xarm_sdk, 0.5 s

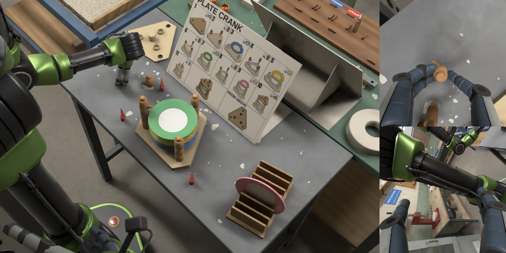R 122 -346 1420, -52 79 -32, 55 2 -84, 126, tips 0 -75 146, 12 74 147, -12 74 147. L 336 373 881, -25 8 -97, 30 95 0, 18, tips 0 15 145, 12 -20 146, -12 -19 146. Base. Camera 228 -602 2019, 19 51 -84, 94 -35 0
right.set_servo_cartesian([121.8, -345.9, 1419.7, -111.1, -26.4, 42.8])
right.set_gripper_position(850)
right.move_thumb(0.0, -74.8, 145.6)
right.move_index(11.5, 73.6, 146.7)
right.move_middle(-11.5, 73.6, 146.7)
left.set_servo_cartesian([335.6, 372.6, 880.7, -180.0, -15.2, 162.3])
left.set_gripper_position(119)
left.move_thumb(0.0, 15.4, 144.6)
left.move_index(11.5, -19.6, 146.1)
left.move_middle(-11.5, -19.2, 146.2)
base.move(0.0, 0.0, 0.0)

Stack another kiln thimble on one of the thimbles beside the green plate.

right.set_servo_cartesian([121.4, -345.9, 1419.7, -111.2, -26.5, 42.8])
left.set_servo_cartesian([353.4, 345.7, 929.8, -180.0, -15.2, 161.8])
left.set_gripper_position(18)
left.move_thumb(0.0, 6.5, 141.1)
left.move_index(11.5, -10.6, 144.1)
left.move_middle(-11.5, -11.0, 143.5)
base.move(-0.1, 0.2, 0.0)
